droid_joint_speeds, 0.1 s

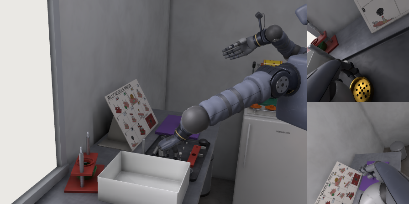R joints 95 12 -64 122 47 -99 162, 458 109 503, 38 84 -38, 81 -50 -30, 96, tips 15 -12 123, 21 106 124, 4 106 125, -13 107 122, -28 104 102. L joints 1 72 -35 115 20 -78 108, 392 458 24, 0 -1 -100, -51 -86 1, 52, tips 15 -12 124, 24 -78 125, 6 -80 125, -10 -40 62, -21 -40 55. Torso joints 849. Base. Camera -732 1150 711, 84 -46 -30, -47 -88 4

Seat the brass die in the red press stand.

[0.00, 0.00, 0.00, 0.00, 0.00, 0.00, 0.00, 0.00, 0.000, 0.000, 0.000, 0.000, 0.000, 0.000, 0.000, 0.000, 0.000, 0.000, 0.000, 0.000, 0.000, 0.000, 0.000, 0.00, 0.00, 0.00, 0.00, 0.00, 0.00, 0.00, 0.61, 0.000, 0.000, 0.000, 0.000, 0.000, 0.000, 0.000, 0.000, 0.000, 0.000, 0.000, -0.018, -0.005, 0.000, -0.013, 0.000, 0.000, 0.000, 0.00]
